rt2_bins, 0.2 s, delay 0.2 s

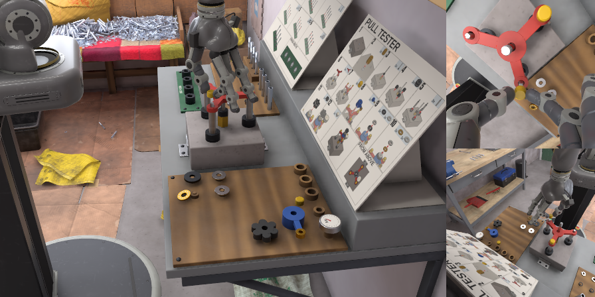R 463 -108 206, -1 1 -100, 58 -82 -2, 15, tips 0 -21 176, 30 101 174, 0 18 178, -30 95 177. Camera 220 -1124 716, 22 81 -55, 97 -26 0

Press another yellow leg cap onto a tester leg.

0 128 128 121 128 128 128 254 128 128 128 128 128 128 128 128 128 128 128 128
